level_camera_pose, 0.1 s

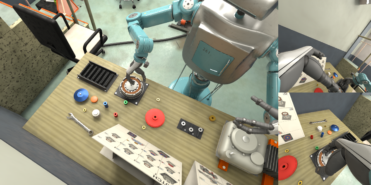R -9 783 461, 35 89 -30, -93 38 2, 51, tips 15 14 124, 24 79 125, 7 80 125. L 360 513 189, -70 26 67, 70 7 71, 96, tips 15 12 123, 21 -106 124, 4 -106 125. Base. Camera 977, -1 90 44, 100 1 0
R498696365535589470407538502051t500500500i500500500m500500500 L590628297430526567570507571096t500500500i500500500m500500500 B500500500

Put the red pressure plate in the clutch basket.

R500696361534591475406531487051m500499500
